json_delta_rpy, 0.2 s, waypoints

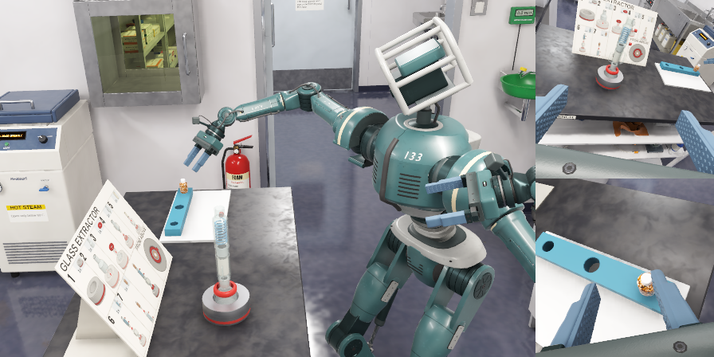R 438 -645 141, 73 5 -68, 7 -100 0, 53. L 300 288 359, 63 -70 -33, -71 -69 12, 110. Base. Camera 1079 943 887, -46 -78 -43, -85 52 -3

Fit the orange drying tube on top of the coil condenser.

{"right": {"position": {"x": 3.2, "y": -19.0, "z": -15.7}, "rotation": {"roll": -0.2, "pitch": 0.6, "yaw": 0.6}}, "left": {"position": {"x": 0.1, "y": 0.1, "z": -0.8}}, "base": {"forward": 0.2, "left": 0.1, "turn_left": 0.0}}
